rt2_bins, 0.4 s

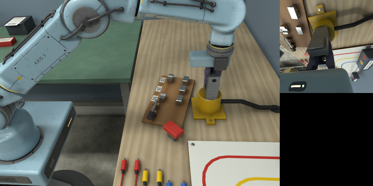R 700 119 945, -1 0 -100, 100 0 -1, 17. Base. Camera 561 -437 1365, -12 76 -64, 99 9 -9

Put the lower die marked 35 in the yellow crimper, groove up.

0 128 128 114 128 128 128 255 128 128 128
